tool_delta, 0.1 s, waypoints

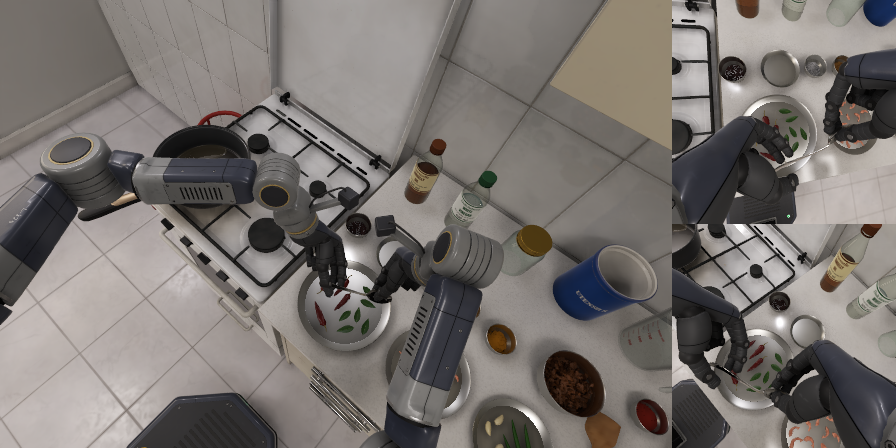R 130 634 221, -40 85 -35, 27 47 84, 0, tips 16 37 123, 23 51 125, 6 51 125, -10 43 56, -22 42 51. L 44 652 237, 18 61 -77, -42 -67 -62, 21, tips 15 -29 124, 23 -64 125, 6 -64 126, -10 -40 66, -21 -39 60. Camera 815, 7 87 49, 100 -8 0

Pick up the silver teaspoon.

R500499499500500500500t502511497i498491496m500496498r500500500l500500500 L502498499500491501499t500499500i500499501m500500500r501500499l500500500
